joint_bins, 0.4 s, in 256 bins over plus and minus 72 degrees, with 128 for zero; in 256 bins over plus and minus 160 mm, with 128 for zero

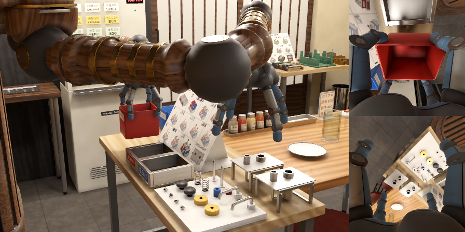R joints 66 90 -81 118 94 -98 -38, 588 -337 303, 0 0 -100, 0 100 0, 195, tips 0 -110 179, 109 0 179, 0 109 179, -109 0 179. L joints 76 80 -93 127 79 -95 92, 521 375 171, -1 3 -100, -75 -66 -1, 144, tips 0 86 180, 79 7 179, -9 -78 180, -79 -8 180. Torso joints 322. Base. Camera -26 -1191 639, 39 87 -29, 91 -42 -2

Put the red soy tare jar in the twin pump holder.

128 128 128 128 128 128 128 255 128 128 128 128 128 128 128 128 128 128 128 128 109 126 129 134 129 124 156 168 128 129 129 129 128 129 131 127 128 127 128 129 129 128 128 128
